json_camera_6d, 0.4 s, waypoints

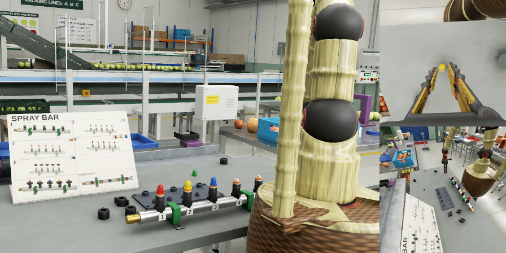R 416 208 1423, -4 98 18, -87 5 -49, 30. Base. Camera 1337, 4 -98 -18
{"arm": {"position": [0.416, 0.208, 1.423], "rotation": [0.493, 0.175, -0.852, -0.869, 0.051, -0.492], "gripper": 0.030}, "base": [0.000, 0.000, 0.000]}

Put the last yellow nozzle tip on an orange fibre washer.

{"arm": {"position": [0.416, 0.225, 1.426], "rotation": [0.497, 0.175, -0.850, -0.867, 0.062, -0.494], "gripper": 0.000}, "base": [0.000, 0.000, 0.001]}
